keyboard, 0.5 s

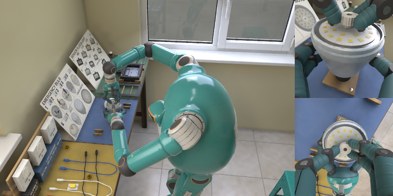R -229 1094 1363, -1 100 1, 96 0 28, 12, tips 0 -15 144, 12 15 146, -12 13 146. L -230 1160 1363, -20 27 94, 98 0 20, 70, tips 0 47 145, 12 -42 147, -12 -38 146. Base. Camera 1244, -2 62 79, 100 2 0

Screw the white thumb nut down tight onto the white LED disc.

R> d1 w3 k1 e63 j1 x12 L> x15
